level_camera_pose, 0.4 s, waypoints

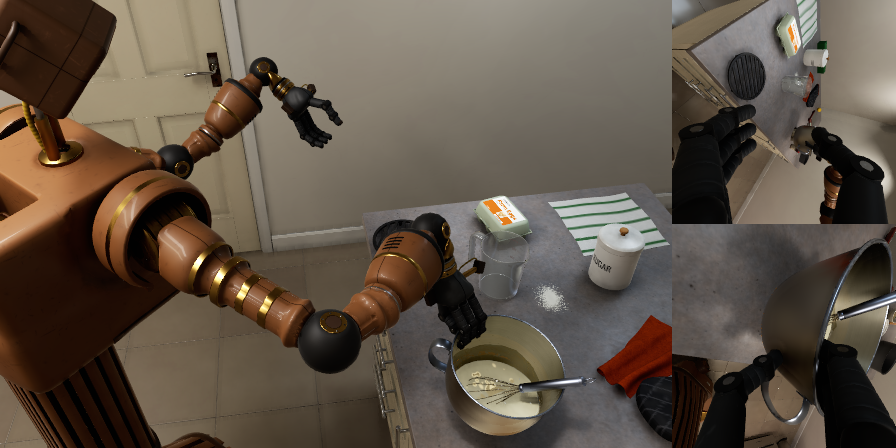R 212 989 823, 29 88 -36, 53 -47 -71, 0, tips 0 -10 144, 23 12 146, 0 8 146, -23 12 145. L -60 862 1433, 72 56 -40, 49 -83 -27, 64, tips 0 42 145, 23 -40 146, 0 -40 146, -23 -40 147. Camera 1193, -3 64 77, 100 5 0
R553747456529588464553453429000t500500500i500500500m500500500r500500500 L485716608572556460549417473064t500500500i500500500m500500500r500500500

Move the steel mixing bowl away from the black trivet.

R553753449529586459544450426000t500528484i500489495m500489495r500488495 L485715608573556460549417473064
